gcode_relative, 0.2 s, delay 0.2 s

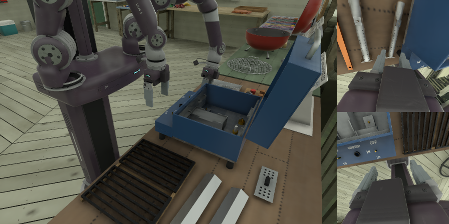R 286 24 207, 0 0 -100, 0 -100 0, 94. L 346 371 91, -3 -36 -93, -9 -93 36, 40. Base. Camera 676 -523 594, -44 70 -56, 85 53 0

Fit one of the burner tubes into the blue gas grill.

T2 G91 G1 X0.0 Y-1.1 Z-4.0 A-0.1 B0.1 C0.0 S39.9
